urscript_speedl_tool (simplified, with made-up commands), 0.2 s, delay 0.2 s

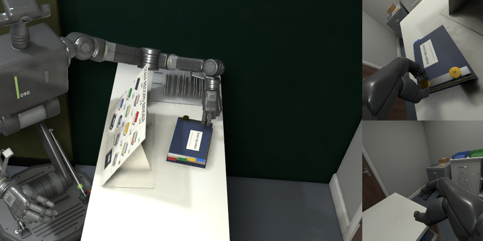R -288 1182 849, 84 53 10, 29 -29 -91, 35, tips 15 22 124, 24 72 125, 7 72 125, -10 40 66, -21 39 60. L 214 1326 1439, 0 100 0, 0 0 100, 20, tips 14 -29 124, 24 -64 125, 5 -63 125, -11 -43 56, -22 -42 51. Base. Camera 1383, 6 68 73, 100 -9 0

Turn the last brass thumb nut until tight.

right: speedl(in_tool([0.001, -0.001, -0.001, 0.00, 0.00, 0.00]), a=5)
right: rq_move(162)
right: set_thumb([0.000, 0.000, 0.000])
right: set_index([0.000, 0.000, 0.000])
right: set_middle([0.000, 0.000, 0.000])
right: set_ring([0.000, 0.000, 0.000])
right: set_little([0.000, 0.000, 0.000])
left: speedl(in_tool([0.005, 0.000, 0.000, -0.01, -0.01, -1.45]), a=5)
left: rq_move(191)
left: set_thumb([0.000, 0.000, 0.000])
left: set_index([0.000, 0.000, 0.000])
left: set_middle([0.000, 0.000, 0.000])
left: set_ring([0.000, 0.000, 0.000])
left: set_little([0.000, 0.000, 0.000])
set_base([0.000, 0.000, 0.00])
